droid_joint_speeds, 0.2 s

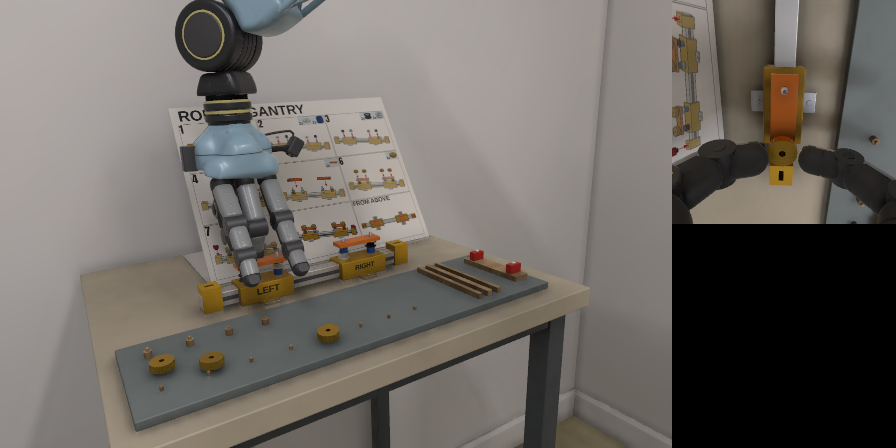R joints 37 68 31 61 -34 59 -135, 862 -339 70, 0 0 -100, -63 78 0, 23, tips 0 -24 158, 30 123 159, 0 22 160, -30 124 158. Torso joints 620. Camera 618 261 272, 18 -95 -26, -98 -17 -5

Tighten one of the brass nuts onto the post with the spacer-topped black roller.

[0.14, 0.09, 0.30, -0.02, -0.28, 0.09, -1.56, 0.85, 0.000, 0.000, 0.000, 0.000, 0.007, -0.004, 0.000, 0.000, 0.000, 0.000, 0.000, 0.000, 0.000]
